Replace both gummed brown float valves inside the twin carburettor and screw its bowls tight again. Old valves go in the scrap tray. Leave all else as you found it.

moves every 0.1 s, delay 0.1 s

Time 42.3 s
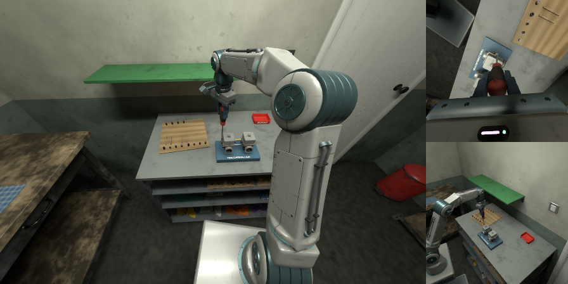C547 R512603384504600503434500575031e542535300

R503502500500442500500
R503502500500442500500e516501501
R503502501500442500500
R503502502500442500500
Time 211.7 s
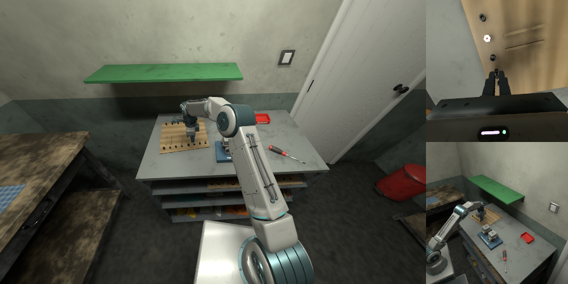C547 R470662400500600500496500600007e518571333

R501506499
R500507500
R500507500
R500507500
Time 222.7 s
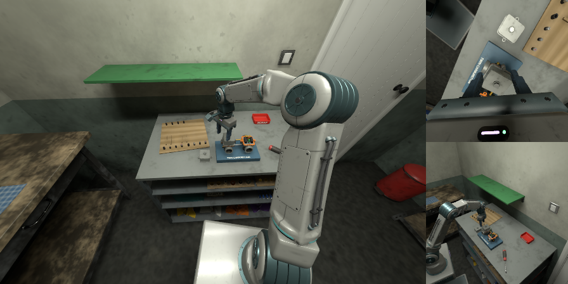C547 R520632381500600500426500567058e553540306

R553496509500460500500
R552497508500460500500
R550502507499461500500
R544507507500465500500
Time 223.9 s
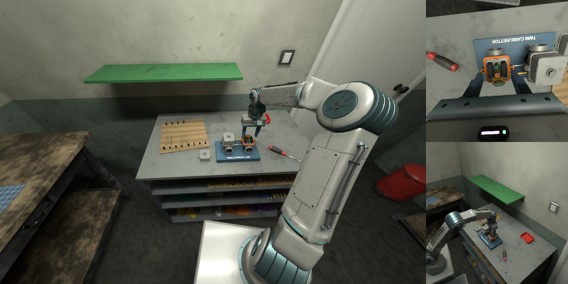C547 R550639385500600499400500496058e571545307

R500513500
R499513500
R500512500
R500509500
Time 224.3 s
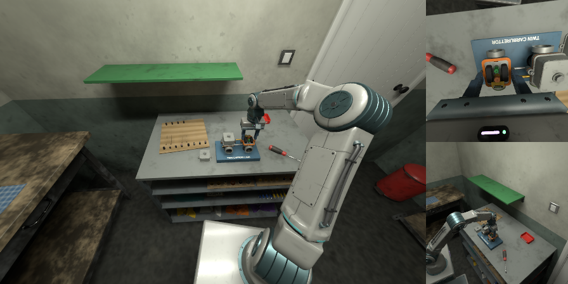C547 R550643385501600499400500496058e571546308

R500505500
hold
hold
R500500500500500500497
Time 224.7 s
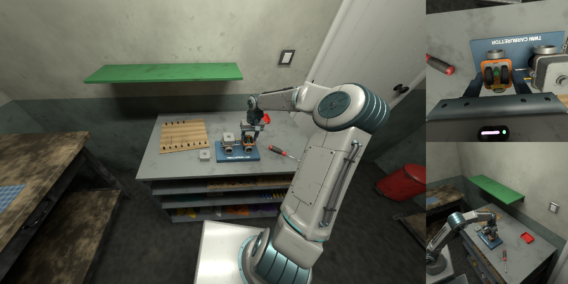C547 R550645385501600499400500496058e572547309

hold
R500500500500500500497
hold
R500500500500500500497
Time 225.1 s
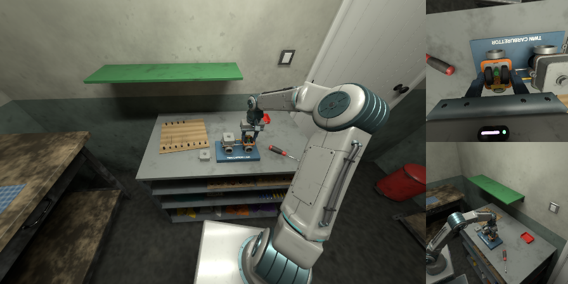C547 R550645385501600499400500496052e572547309

hold
R500500500500500500497
hold
R500499500500500500497
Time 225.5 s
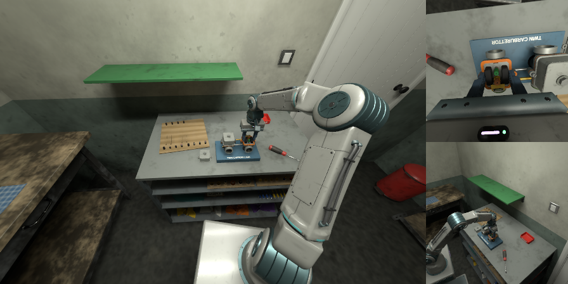C547 R550645385501600499400501496046e572547309

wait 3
R500496500
R500491500
R500483500
R500477500
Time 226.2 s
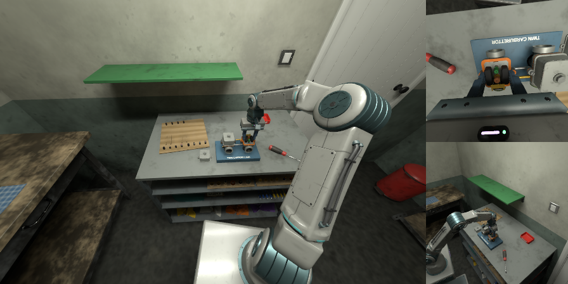C547 R550643385501600499400501496046e571547309

R500478500
R501483499
R508487497
R517490494e508495489
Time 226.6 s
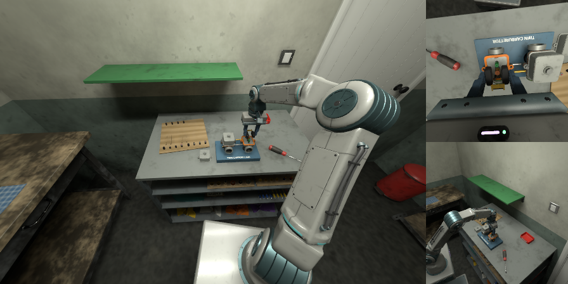C547 R551634385501600499400500496046e570544306

R532502488e515497487
R545515483
R551521481499500501500
R551522480
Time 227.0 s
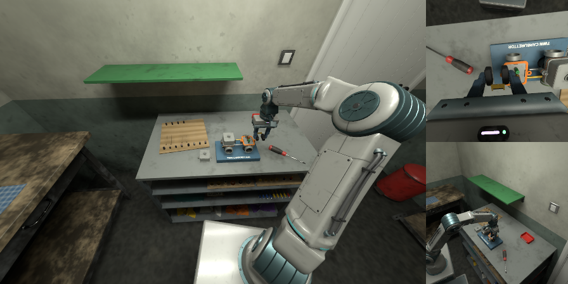C547 R566637379500600499400500496046e575542300

R548528482
R541536484
R527545490e521517507
R513550495e518521515
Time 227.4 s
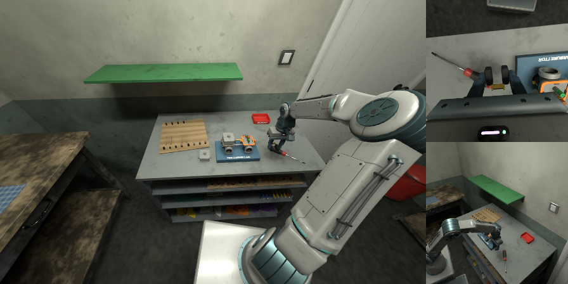C547 R584650372499600498400499496046e584545297

R504545498e512519517
R500533500e506514514
R500517500e503507508
Re501502503
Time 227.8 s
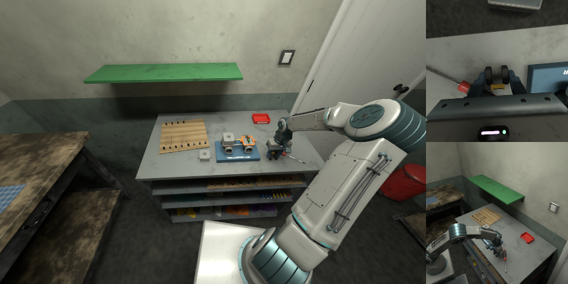C547 R586667371499600498400499496046e590552303

hold
hold
R500502500500501500500
R500504500
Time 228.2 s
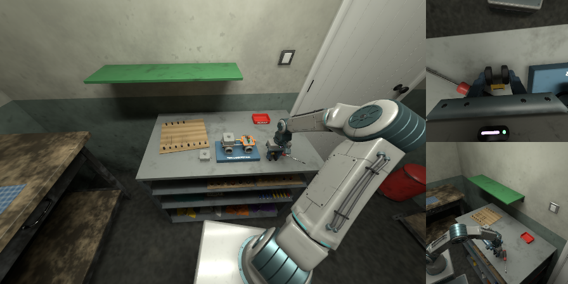C547 R586668371500600498400500496046e590553303

R500505500
R500505500
R500504500
R500504500500500500512
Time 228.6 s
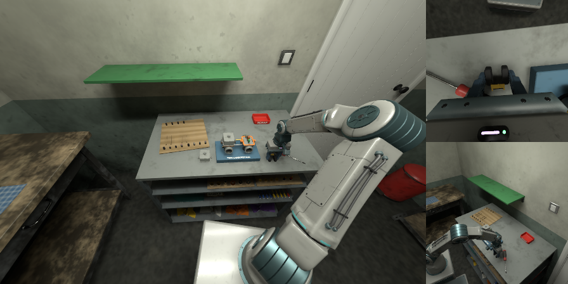C547 R586670371500600498400499497046e590554305

hold
hold
hold
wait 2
R500491500
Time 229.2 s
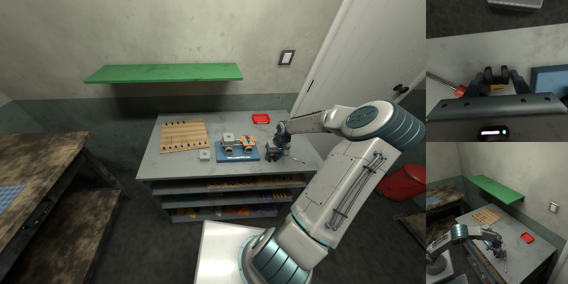C547 R586671371500600498400499497058e591555305

R500482500
R498473501
R494469503501500500497
R484465509506500500500
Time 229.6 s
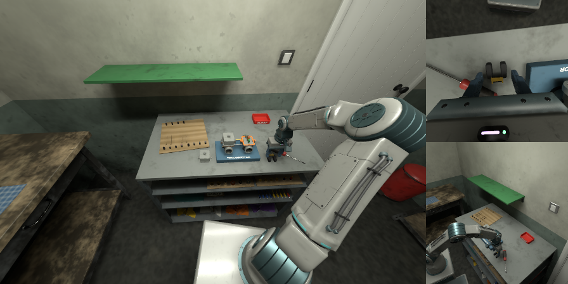C547 R586662371500600499400500497057e589551302

R473462515512500501497
R464464519516499501500e480479480
R460468522518499501497e479481483
R458471523518500501500e476482487
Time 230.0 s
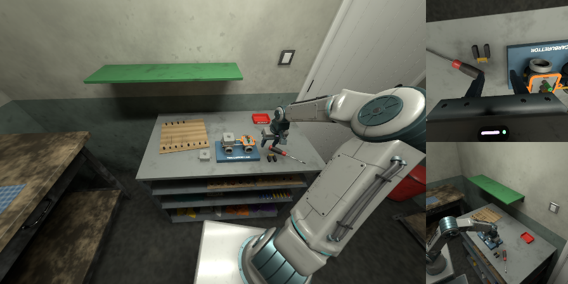C547 R574647378499599517400500496049e581542295

R456470523518500501497e473483489
R457472523518500501500e472485490
R461477521518500501497e473488492
R473494515512500501500
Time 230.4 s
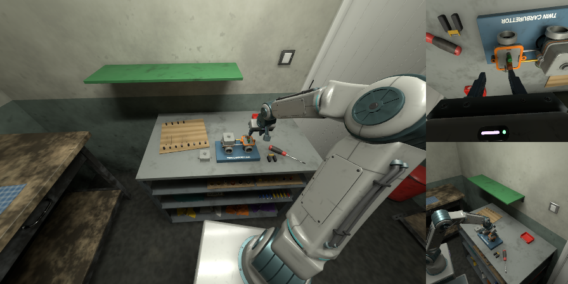C547 R556635388498591542400500496043e570535290

R486509507505500500497
R496511503
R499505500500500500497
hold
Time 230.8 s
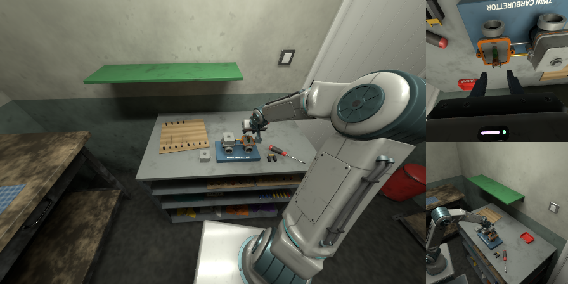C547 R550637391498587549400500496037e564534291

R501500500500500500497
hold
R500500500500500500497
hold
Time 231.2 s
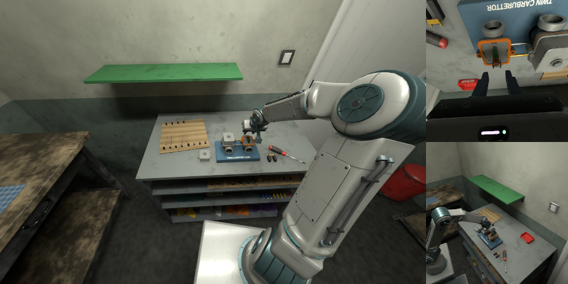C547 R550637391498587549400500496031e564534292

R500500500500500500497
hold
R500500500500500500497
hold
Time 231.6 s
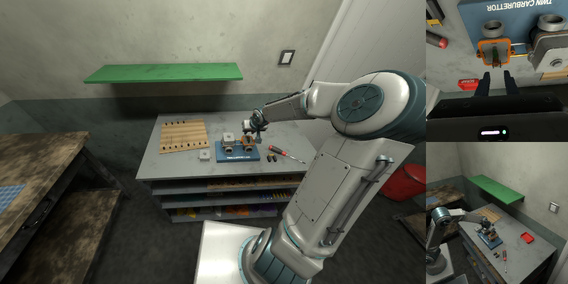C547 R550637391498587549400500496025e564534292

R500501500500500501490
R500504500
R500507500501499500500
R500509500
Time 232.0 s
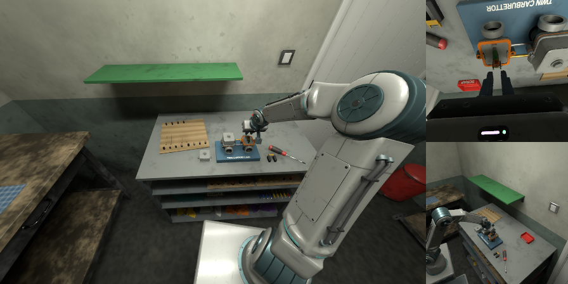C547 R550638391497587550400499496015e565535292

R500509500500500500500
R500508500
R500506500
R500503500
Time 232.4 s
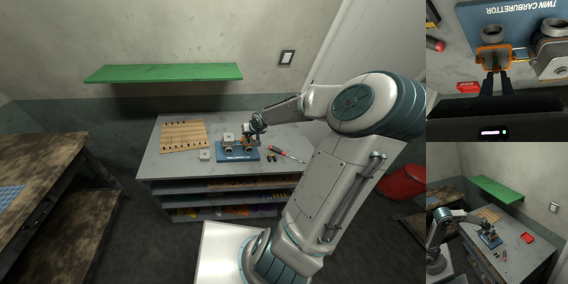C547 R550642391497587550400499496015e564535294

R500501500
hold
R500500500500500500485
hold
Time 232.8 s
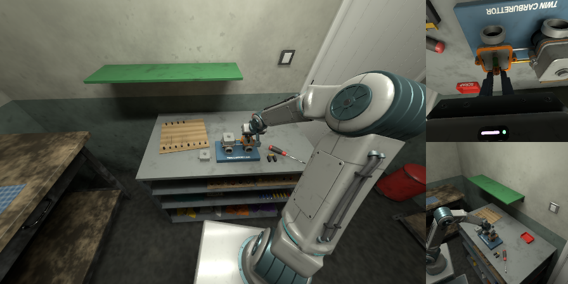C547 R550642391497587550400499496012e564535294

hold
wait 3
R500496500
R500490500
R500483500
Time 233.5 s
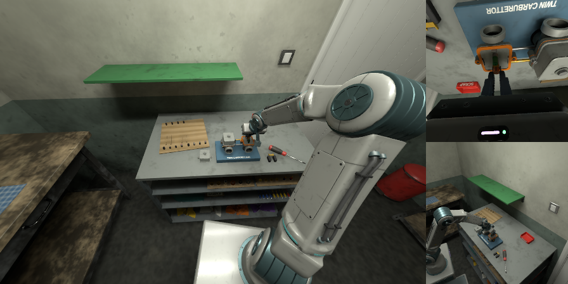C547 R550641391497587550400499496010e564535294

R502478502
R507477511501501500500
R514482522501503500500
R522496537502504500500
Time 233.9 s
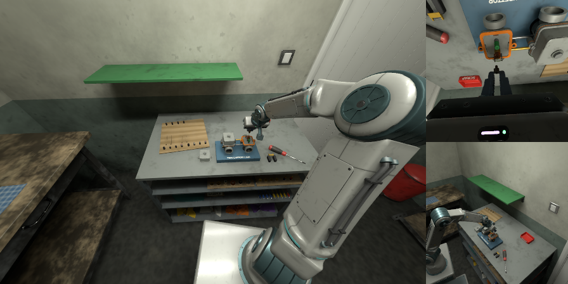C547 R552632395498586550400499497010e566534291

R529508548503505500500
R533514552503506499500
R533514552503506499500
R532514553504506499500e514534538
